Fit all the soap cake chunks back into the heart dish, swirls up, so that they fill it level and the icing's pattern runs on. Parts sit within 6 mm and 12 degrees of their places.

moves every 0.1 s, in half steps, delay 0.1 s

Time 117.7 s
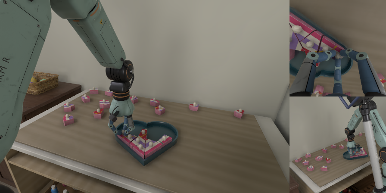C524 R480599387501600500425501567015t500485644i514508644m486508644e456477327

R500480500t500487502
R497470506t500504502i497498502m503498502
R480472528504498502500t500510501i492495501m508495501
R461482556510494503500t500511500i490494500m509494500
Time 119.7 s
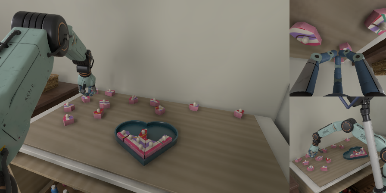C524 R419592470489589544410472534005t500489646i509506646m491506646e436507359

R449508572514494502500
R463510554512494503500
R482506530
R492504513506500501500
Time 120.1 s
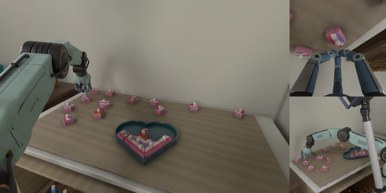C524 R408593485485585551409468527005t500489646i509506646m491506646e430527368

R497502506504500500500
R500500502
hold
hold
hold
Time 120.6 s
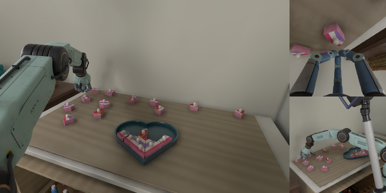C524 R408594485485584552409467527005t500489646i509506646m491506646e430527368

R504504502
R505508505
R503520506502500498500
R499528506
R498526504
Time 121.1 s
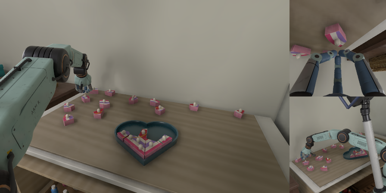C524 R408596486485584553409467527005t500489646i509506646m491506646e430528368

R500518498
R502510484494500499500
R504502468486500496500
R506500450475502493500
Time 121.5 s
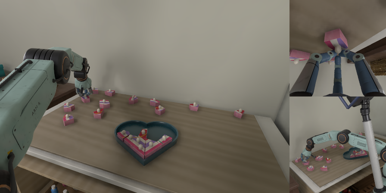C524 R409600484486585551409469527005t500489646i509506646m491506646e430528368

R508498436465502488500
R509500427461500487500
R510500423461500487500
R509500425465500490500i502499501
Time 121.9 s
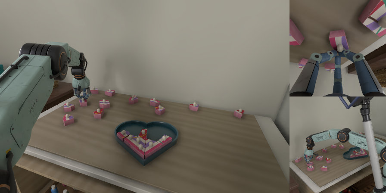C524 R411600470494596529407484534005t500489646i508506646m491506646e428525367

R509502429467500494500
R507502442470500496500i502499501
R505500460476500497500t500494500i508503501m494503500
R502486480t500490500i513506500m491505500
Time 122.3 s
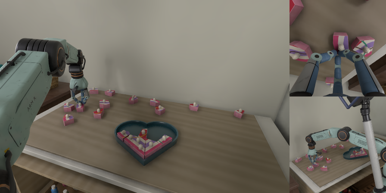C524 R413600456499600509407495536005t500489646i509505646m491506646e428523366

R501474494i513506500
R501474488496500500500i505503500
R502482480i499501500
R502490482
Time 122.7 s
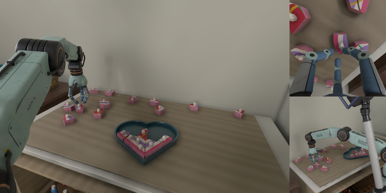C524 R413596453499600503407499536027t500480646i521511647m483510646e428522366

R501496490498500500500
hold
hold
hold
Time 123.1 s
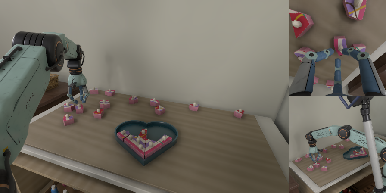C524 R414595450500600501407499536026t500479646i518510646m482511646e429519365

R493500491498500500500
R488500484
R489500489498498500500
R495500495
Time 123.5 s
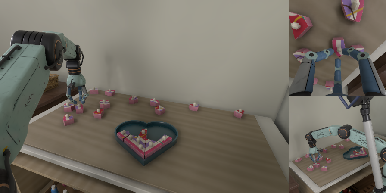C524 R412595449500600500407500536026t500479646i518510646m482511646e428517364

hold
R498500500
hold
hold
hold
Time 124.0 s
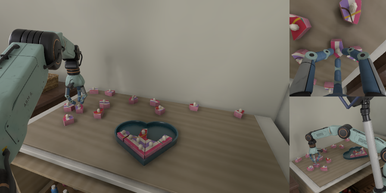C524 R412595448500600500406500535026t500479646i518510646m482511646e428517364

R500516500
R498530498
R498530498t500505498i493496497m506496497
R500524500502500500500t500502500i498499500m502498500
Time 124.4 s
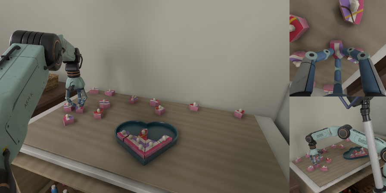C524 R411600448500600500406500535023t500480646i517510646m483510646e428518364

Rt500507497i492495496m508495496
Rt500512495i485491492m515492492
R500506500
Ri489494494m511494494
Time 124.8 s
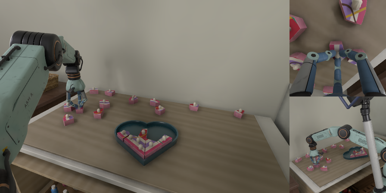C524 R411601448500600501406500535009t500487644i511506643m489506643e428518364

Rt500514493i482490488m518490488
Rt500516491i479488485m521488485
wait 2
R500478500
R506454497500502502500
R539446481500508500500
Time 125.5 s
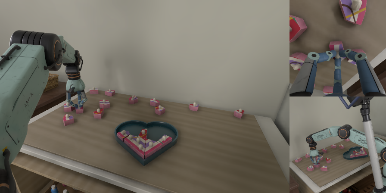C524 R412600448500600500406500535008t500488644i510506643m489506643e428517364

R575454461500516500500
R597462454500520500500
R603474450498522500500
R605486449498522500500
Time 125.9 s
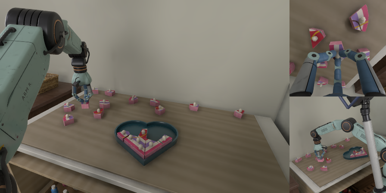C524 R429589440499600501412499547008t500488644i510506643m490506643e438500355

R605496449498522500500
R605504449498522500500
R605510449500522500500
R603518448500522498500
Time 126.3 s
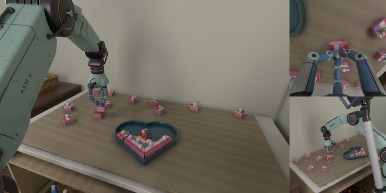C524 R449588430499600500420499560008t500488644i510506643m490506643e446493349

R603526448498522498500
R603520450498522500500
R603506450500522500500
R603492448500522498500
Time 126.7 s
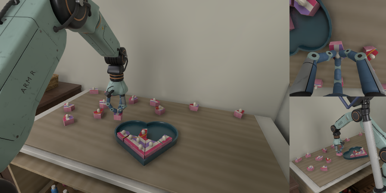C524 R473593419499600500431499572008t500488644i510506643m490506643e456490344

R603484448498522498500
R605486449498522498500
R605492449500522500500
R605496449500522500500
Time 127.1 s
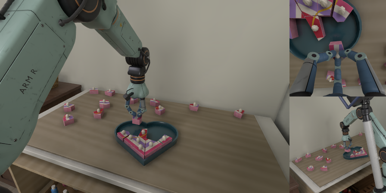C524 R499590407500600501446499584008t500488644i510506643m490506643e466487337

R605500449498522498500
R597502454498520498500
R586502460500518498500
R564502470500514498500
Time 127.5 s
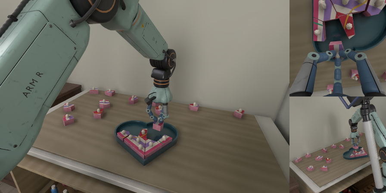C524 R521590396500600501460499592008t500487644i510506643m490506643e475488334

R541504479500510500500
R519504490
R504504499
R500504500
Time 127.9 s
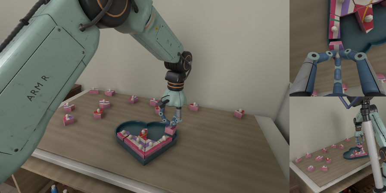C524 R529591393500600501465499594008t500487644i510506643m490506643e478490333

hold
hold
hold
R496502500498506498500i478489485m519488486
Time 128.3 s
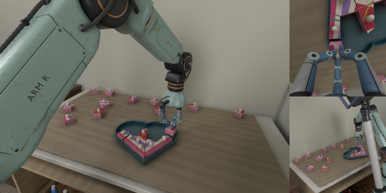C524 R529592393500600501465499594008t500487644i510506643m490506643e478490333

R496504500498510498500
R498504500498506500500
R500506498
R500508500
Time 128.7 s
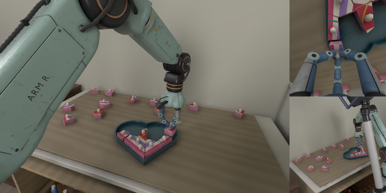C524 R528593392501600499470501595008t500487644i510506643m489506643e477490334

R500510500
hold
R500502500
hold
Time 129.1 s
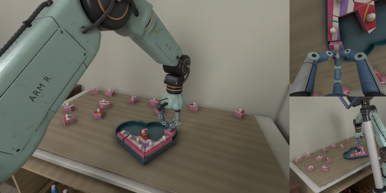C524 R528594392500600499470501595008t500487644i510506643m489506643e478491334

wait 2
R500510500502500500500
R500518498504498500500
R503520494
R503516490
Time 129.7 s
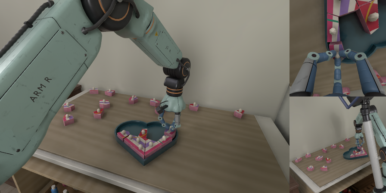C524 R529597392500600501469499595008t500487644i510506643m489506643e478491334

R503510490
R503506494
hold
hold
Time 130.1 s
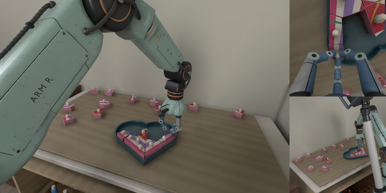C524 R529599391500600501469499595008t500488644i510506643m489506643e479491334

hold
Rt500508496i489494493m510494494
Rt500499500i499500500m501500500
R500500500t500498500i502501500m498501500
R500498498t500496500i503502500m497501500
R500496498t500488501i511506501m490505501
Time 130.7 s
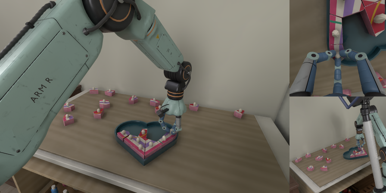C524 R529599391500600501469499595013t500486644i512507644m487508644e479491334

R500492500t500485502i516509502m485508502
R500480502t500488502i512507502m488507502
R499468506500504498500t500504502i497498502m503499502
R496472530506520497500t500510501i492495501m508496501
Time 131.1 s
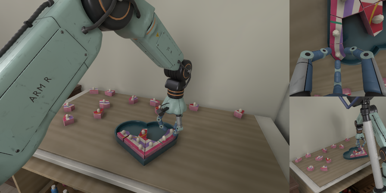C524 R529596391500600501469499595042t500471646i525515646m475514646e478490333

R492482562512540498500t500511500i491494500m509495500
R489492585516556498500t500512500i489494500m511494500
R487496601520566499500t500503499i496498499m504498499
R487500607524570501500t500510495i487492493m513492493
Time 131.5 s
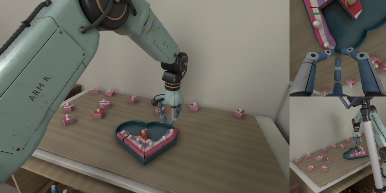C524 R527592402503600508495492600019t500484647i516509647m484509647e477491336

R485502607528572503500t500502499i498498499m502499499
R485500607528572503500t500509497i489494495m511494495
R487500605528568503500t500514493i483491489m516490489
R486502609530568506500t500498501i501501501m498501501
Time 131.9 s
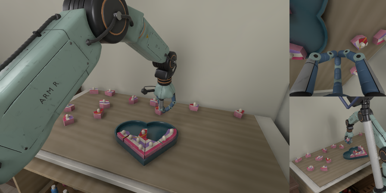C524 R524592426510597523547476585002t500491644i508504644m492505644e475498343

R485502607531568510500t500497502i502501502m498501502
R485500605534566514500t500497503i503502504m497502504
R486502609536566517500t500501499i498499499m502499499
R487504603536560519500t500499501i501501501m499501501
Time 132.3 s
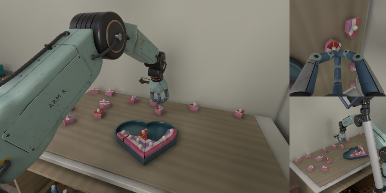C524 R520592450517591537584467544004t500490646i508504645m491505645e473508352

R488504597534554520500t500499501m499501501
R490506579530544520500m498501502
R495510556522530515500
R498506532515518510500
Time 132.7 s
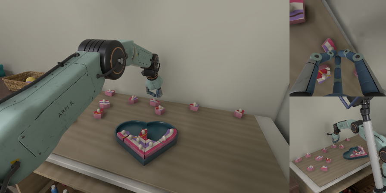C524 R517593470521585549597476500005t500489647i509505646m491506646e472523360

R498504514507508505500
R499500506
hold
hold
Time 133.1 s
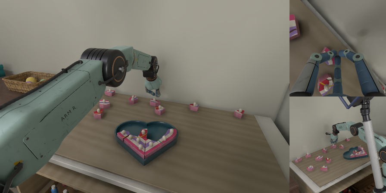C524 R517593475521582553598482490006t500489647i509505646m490506647e472528362

hold
hold
R504502500500500498500
R506508501
R506520501500500498500
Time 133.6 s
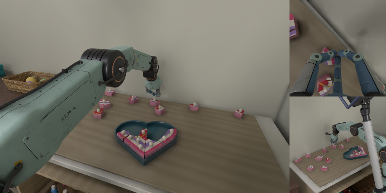C524 R518594475522582553598481490006t500489647i509505646m490506647e472528362

R504528502
R502526502
R500518500
R493508491496500503500
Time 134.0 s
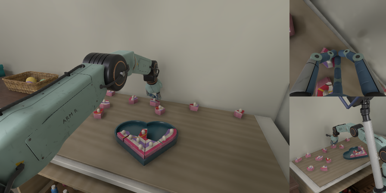C524 R518599475522582553597480490006t500489647i509505646m490506647e472531363

R485502478487500506500
R476500465479500509500
R469500456474500511500
R464500449472500513500
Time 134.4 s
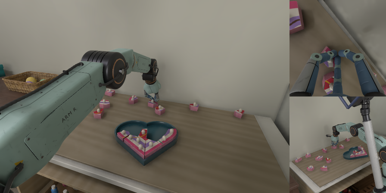C524 R514600469518588543598484492005t500489647i509505646m490506647e472529363

R463500445470500514500
R465500445470500514500
R463500445468500512500
R464502447470500512500
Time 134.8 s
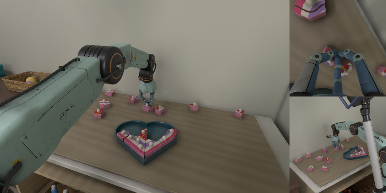C524 R506600457509597524600492494005t500489647i509505646m490505647e470526362

R466502449472500511500
R473500460477500509500
R479498471483500508500t500494500i506503500m495503500
R492486487489500505500t500490500i509505500m492505500
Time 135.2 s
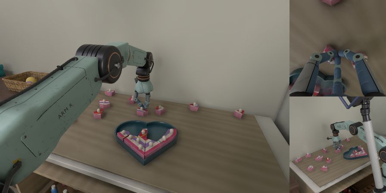C524 R500600447502600506600498496006t500489647i509505646m490505647e469525362

R499474496
R493474491498496500500
R488482482498490500500
R490490483498490502500
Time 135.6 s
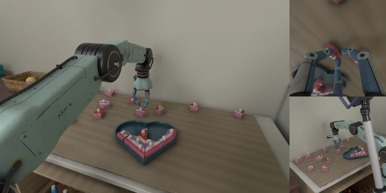C524 R498596445501600502600499498024t500479647i518510646m483510647e468524362

R497496492
hold
hold
hold
R495500491498500500500
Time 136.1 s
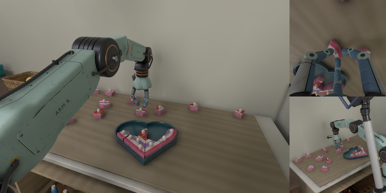C524 R497595443501600501600499501025t500479647i518510646m483510647e468520361

R492502483
R494500485
R499500494500500502500
hold
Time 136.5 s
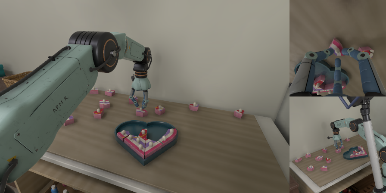C524 R496595440501600501600499501025t500479647i518510646m483510647e467517359

R500500500
hold
hold
hold
R500516500
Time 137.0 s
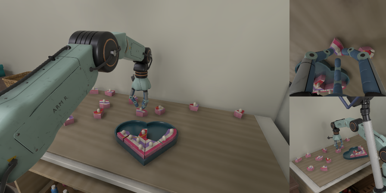C524 R496595440500600500600500501025t500479647i518510646m483510647e467517359

R498532500t500501500
R498532500t500505498i495497498m506496497
R500522500500500498500t500502500i498499500m502499500
R500512500t500505498i494496497m507496497
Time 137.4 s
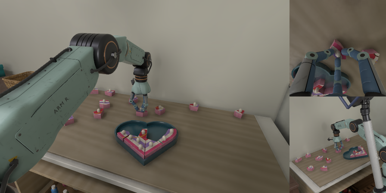C524 R496601440500600500600500501018t500483645i515509645m486508645e467518360

Rt500509496i489493494m511493494
Rt500510496i487493493m513493493
Rt500509496i487493493m512493493
Rt500514493i480489487m520490487
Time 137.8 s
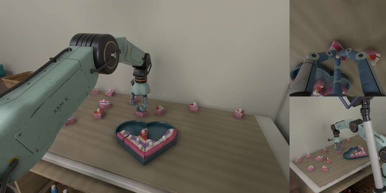C524 R496601440501600501600499501009t500488643i512506644m489505644e467518360

Rt500515491i477488484m522489484
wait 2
R499484494500492500500
R494468487500480500500
R485466472500458500500
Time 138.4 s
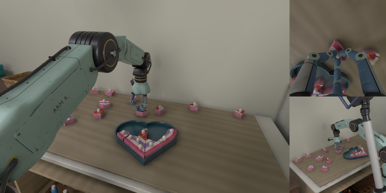C524 R495599439501600501600499506008t500489643i512506643m490505643e467517360

R479476457500438500500
R476480449500430500500
R474484448498426500500
R474490448498426500500
